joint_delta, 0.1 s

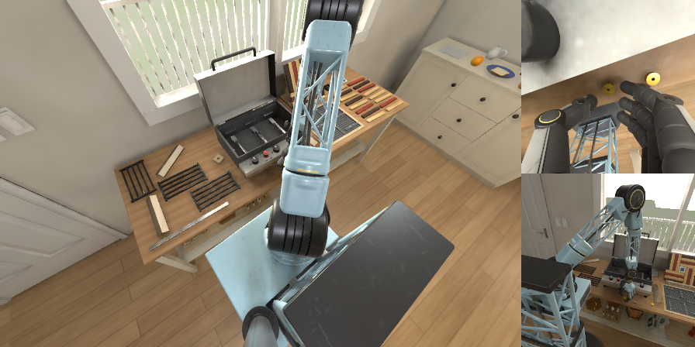R joints 46 44 -1 131 24 6 45, 382 -331 54, 2 3 -100, -43 -90 -4, 37, tips 0 -31 176, 30 29 178, 0 29 178, -30 28 178. Torso joints 599. Base. Camera -4 161 956, 42 -32 -85, -60 -80 0

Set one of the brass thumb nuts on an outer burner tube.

R513531516492504472497501t500500500i500500500m500500500r500500500 B500500500
